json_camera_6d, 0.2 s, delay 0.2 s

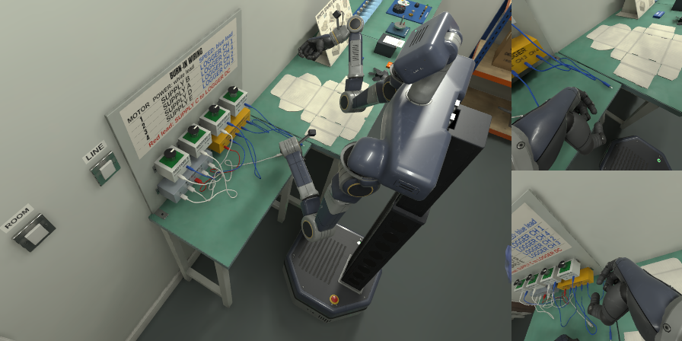R 204 -464 1386, -55 83 -3, -67 -42 61, 8, tips 17 30 106, 18 64 108, 6 43 74, -10 40 66, -22 39 60. L 195 -59 1442, 49 50 72, 38 62 -69, 8, tips 17 -30 107, 18 -63 108, 6 -43 74, -10 -40 66, -22 -39 59. Base. Camera 1216, 2 -59 -81
{"right": {"position": [0.204, -0.464, 1.386], "rotation": [-0.498, -0.356, -0.791, -0.669, -0.421, 0.612], "gripper": 0.008, "thumb": [0.017, 0.030, 0.106], "index": [0.018, 0.064, 0.108], "middle": [0.006, 0.043, 0.074], "ring": [-0.010, 0.040, 0.066], "little": [-0.022, 0.039, 0.060]}, "left": {"position": [0.195, -0.059, 1.442], "rotation": [0.787, -0.608, -0.108, 0.381, 0.616, -0.690], "gripper": 0.008, "thumb": [0.017, -0.030, 0.107], "index": [0.018, -0.063, 0.108], "middle": [0.006, -0.043, 0.074], "ring": [-0.010, -0.040, 0.066], "little": [-0.022, -0.039, 0.059]}, "base": [0.000, 0.000, 0.000]}

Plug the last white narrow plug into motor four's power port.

{"right": {"position": [0.204, -0.464, 1.386], "rotation": [-0.498, -0.356, -0.790, -0.669, -0.421, 0.612], "gripper": 0.008, "thumb": [0.017, 0.030, 0.106], "index": [0.018, 0.063, 0.108], "middle": [0.006, 0.043, 0.074], "ring": [-0.010, 0.040, 0.066], "little": [-0.021, 0.039, 0.060]}, "left": {"position": [0.164, -0.068, 1.473], "rotation": [0.787, -0.608, -0.108, 0.381, 0.616, -0.690], "gripper": 0.008, "thumb": [0.017, -0.031, 0.106], "index": [0.018, -0.063, 0.108], "middle": [0.006, -0.044, 0.074], "ring": [-0.010, -0.040, 0.066], "little": [-0.021, -0.039, 0.059]}, "base": [0.000, 0.000, 0.000]}
